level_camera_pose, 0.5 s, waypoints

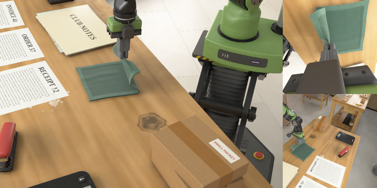R -22 805 1229, -2 100 -1, -94 -3 -35, 4. Camera 898, 3 62 79, 100 -4 0
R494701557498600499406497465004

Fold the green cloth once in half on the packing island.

R487704554500600500406500465000
